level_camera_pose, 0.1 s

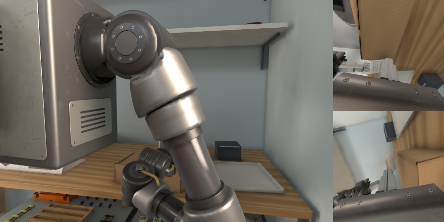R 35 226 746, 33 13 93, -4 99 -12, 0. L -10 191 859, 20 98 -7, 34 0 94, 0. Base. Camera 365, 0 10 99, 100 0 0
R509556436533513593496599488000 L497548465520598493534500594000 B500500500

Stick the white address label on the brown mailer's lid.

R497557440533513594496599488000
